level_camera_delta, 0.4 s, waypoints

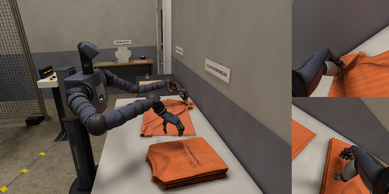R 121 553 876, 0 100 0, 99 0 -16, 60, tips 15 9 124, 21 84 125, 4 84 125, -12 85 122, -28 87 109. L 318 628 1512, 23 97 1, -97 23 -5, 0, tips 13 -44 124, 23 -53 126, 4 -53 128, -13 -47 122, -28 -49 109. Base. Camera 1499, -2 36 93, 100 5 0

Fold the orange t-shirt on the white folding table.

R497498499500500500500t500500500i500500500m500500500r500500500l501500501 L495496499500500500500t505472486i496522490m501514493r500500500l500500500 B500500500
